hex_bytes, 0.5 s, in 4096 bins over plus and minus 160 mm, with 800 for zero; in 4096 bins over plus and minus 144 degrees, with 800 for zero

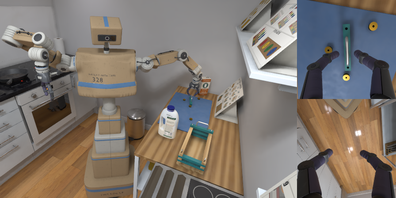R -527 506 843, 0 100 -1, 73 0 -68, 62, tips 0 -40 146, 0 39 147. L 474 750 1444, 4 98 22, 98 0 -19, 33, tips 0 25 146, 0 -24 146. Base. Camera 837, 4 50 87, 100 -7 0

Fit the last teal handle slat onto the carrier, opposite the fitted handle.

8058047FE800800800821800800800800800800769801A96800800800BD4800800800800800800800800800
